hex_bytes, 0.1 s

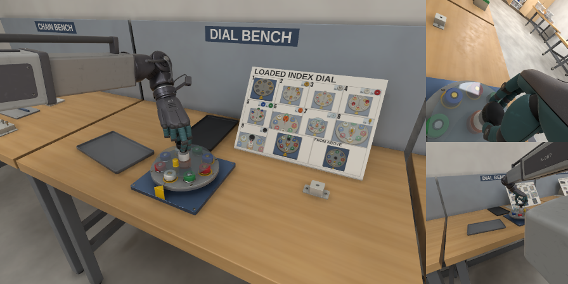R -99 373 649, 1 100 1, 45 1 -89, 31, tips 16 24 122, 25 70 123, 6 71 122, -8 29 64, -17 31 57. Base. Camera 494, -1 50 87, 100 3 0

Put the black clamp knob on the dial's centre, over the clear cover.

8008008007F380A9EFD4B800800800800800800800800800800800800800800800800800800
